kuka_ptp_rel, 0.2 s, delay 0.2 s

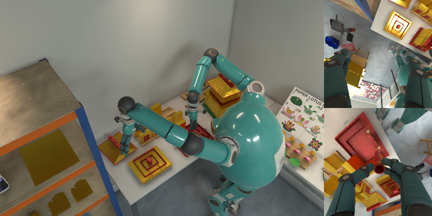R joints 126 40 -93 120 108 -67 -27, 316 14 971, -1 2 -100, -61 79 2, 15, tips 0 -16 145, 12 16 146, -12 16 146. L joints 3 142 17 64 -42 108 -93, 389 468 1274, 0 0 -100, 0 -100 0, 126, tips 0 75 145, 12 -74 147, -12 -74 147. Torso joints 456. Base. Camera -178 1034 2268, 40 -58 -71, -85 -53 -5

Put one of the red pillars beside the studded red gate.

R: PTP_REL {A1 -1.44, A2 -1.40, A3 -2.07, A4 -0.31, A5 -2.82, A6 1.79, A7 1.14}
R: GRIP(0.4)
L: PTP_REL {A1 0.07, A2 -0.03, A3 -0.01, A4 -0.02, A5 -0.03, A6 0.04, A7 -0.02}
